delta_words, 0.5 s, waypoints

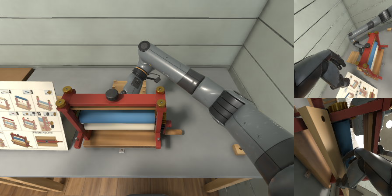R -108 477 354, -66 73 -19, -3 -27 -96, 32, tips 15 13 123, 26 78 125, 6 45 63, -14 43 56. L -351 164 248, 0 100 1, -57 1 -82, 37, tips 17 -20 124, 26 -74 125, 6 -74 125, -13 -40 67. Base. Head 0 50. Camera 611, 0 77 64, 100 0 0

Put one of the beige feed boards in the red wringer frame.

R left 1 up 5 near 1 tipaway 1 tipright 1 close 15t506529495i498473492m500500500r500500500 L right 0 open 1t501500500i500500500m500500500r500500500 B500500500
